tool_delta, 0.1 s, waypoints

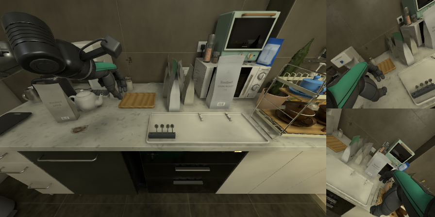R 399 49 240, 0 98 17, 0 -17 98, 76, tips 15 1 124, 24 92 126, 6 93 125, -10 40 66, -22 39 60. L -146 175 337, 16 95 26, 3 26 -97, 21, tips 15 -29 124, 24 -65 126, 6 -65 125, -10 -40 66, -22 -39 59. Base. Head 0 30. Camera 472, 0 58 81, 100 0 0

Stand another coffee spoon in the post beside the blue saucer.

R500499500500500500501t500500500i500500500m500499500r500501500l500499499 L536505579498504499500t500500500i500500500m501500500r500500499l501501498 B500500500 E503504
